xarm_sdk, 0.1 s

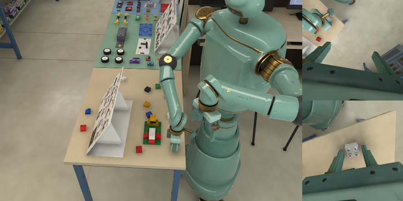R 397 80 24, 0 0 -100, 59 81 0, 47. L 411 269 375, 0 0 -100, 0 100 0, 110. Base. Camera 922 790 1213, -34 -63 -70, -88 47 0
right.set_servo_cartesian([397.0, 80.4, 24.1, -180.0, 0.3, 143.9])
right.set_gripper_position(360)
left.set_servo_cartesian([411.2, 269.0, 374.9, 179.8, 0.3, -180.0])
left.set_gripper_position(850)
base.move(0.0, 0.0, 0.0)

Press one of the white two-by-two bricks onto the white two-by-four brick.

right.set_servo_cartesian([397.0, 80.1, 20.3, -179.9, 0.2, 143.9])
left.set_servo_cartesian([411.2, 268.7, 374.9, 179.8, 0.3, -180.0])
